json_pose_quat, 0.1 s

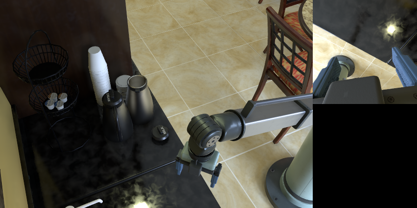R 789 -593 305, 1 -1 -100, -4 -100 1, 94. Camera 1251 -520 1142, -61 -26 -75, -36 93 -2
{"arm": {"position": [0.789, -0.593, 0.305], "rotation": [0.005, 1.000, -0.022, 0.005], "gripper": 0.094}}

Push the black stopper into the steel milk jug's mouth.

{"arm": {"position": [0.770, -0.608, 0.292], "rotation": [0.003, 0.993, -0.114, 0.008]}}
